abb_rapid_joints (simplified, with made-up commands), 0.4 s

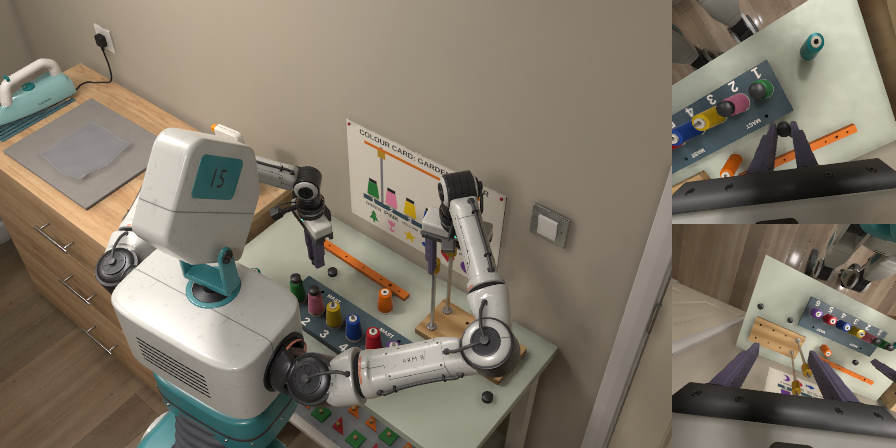R joints 125 58 -99 99 109 -103 34, 442 -310 327, 8 1 -100, -14 99 0, 90. L joints 106 21 -116 90 105 -71 35, 489 95 105, 1 1 -100, 46 89 1, 25. Torso joints 362. Base. Camera -547 -761 1554, 57 43 -70, 56 -83 -6
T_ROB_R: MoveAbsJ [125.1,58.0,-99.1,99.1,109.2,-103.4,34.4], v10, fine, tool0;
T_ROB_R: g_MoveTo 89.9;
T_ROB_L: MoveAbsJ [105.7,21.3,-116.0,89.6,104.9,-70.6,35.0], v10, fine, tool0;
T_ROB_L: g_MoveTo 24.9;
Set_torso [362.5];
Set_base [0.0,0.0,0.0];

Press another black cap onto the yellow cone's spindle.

T_ROB_L: MoveAbsJ [110.3,14.1,-112.2,95.9,108.5,-72.1,47.4], v300, fine, tool0;
T_ROB_L: g_MoveTo 0.0;
